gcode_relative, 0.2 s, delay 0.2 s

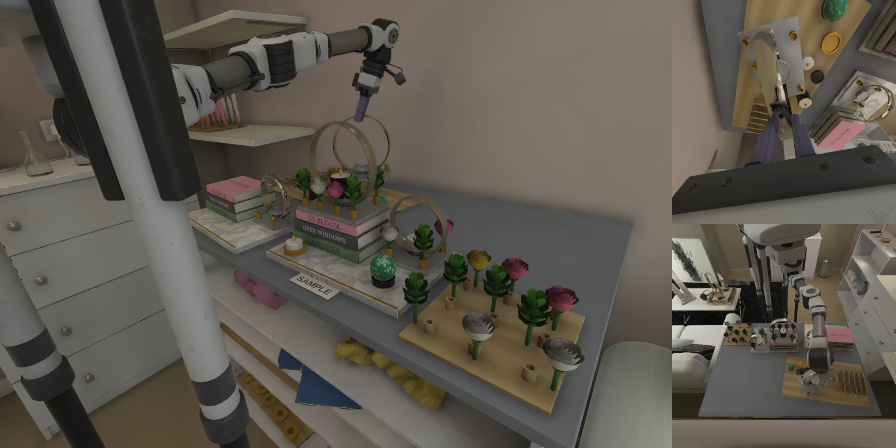R 884 -203 250, 1 34 -94, -100 3 0, 21. Base. Camera -133 -405 351, 88 26 -39, 25 -96 -7

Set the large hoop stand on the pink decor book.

G91 G1 X-14.1 Y21.6 Z10.6 A-0.1 B0.1 C11.7 S9.8
